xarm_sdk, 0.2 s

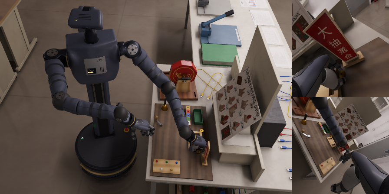R 565 177 300, 18 2 -98, -10 99 0, 78, tips 15 0 124, 24 93 125, 6 93 125, -10 40 66, -21 39 60. L 572 540 25, 0 0 -100, -14 -99 0, 9, tips 15 -30 124, 16 -64 125, 6 -43 71, -10 -41 63, -21 -39 57. Base. Camera 1426 -39 1535, -67 18 -73, 24 97 2
right.set_servo_cartesian([565.0, 177.4, 300.5, -179.8, 10.7, -174.2])
right.set_gripper_position(694)
right.move_thumb(14.7, -0.3, 124.3)
right.move_index(24.2, 92.9, 124.9)
right.move_middle(6.4, 93.4, 125.4)
right.move_ring(-9.8, 40.0, 65.7)
right.move_little(-21.2, 38.7, 59.6)
left.set_servo_cartesian([571.9, 539.5, 24.7, -179.9, 0.1, -8.3])
left.set_gripper_position(77)
left.move_thumb(15.2, -29.8, 123.9)
left.move_index(16.0, -63.7, 125.0)
left.move_middle(6.2, -43.5, 71.2)
left.move_ring(-10.0, -40.5, 63.3)
left.move_little(-21.0, -39.1, 57.0)
base.move(0.0, 0.0, 0.0)

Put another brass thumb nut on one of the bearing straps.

right.set_gripper_position(699)
right.move_thumb(14.7, -0.5, 124.9)
right.move_index(24.2, 92.9, 124.8)
right.move_middle(6.4, 93.2, 124.7)
right.move_ring(-9.9, 40.2, 65.1)
right.move_little(-21.0, 38.9, 58.7)
left.set_servo_cartesian([572.0, 539.4, 24.8, -179.9, 0.1, -8.3])
left.set_gripper_position(0)
left.move_thumb(16.0, -38.5, 121.4)
left.move_index(17.1, -55.5, 122.5)
left.move_middle(6.2, -43.4, 68.8)
left.move_ring(-10.1, -40.6, 60.9)
left.move_little(-20.4, -40.1, 54.5)
base.move(0.1, 0.0, 0.0)
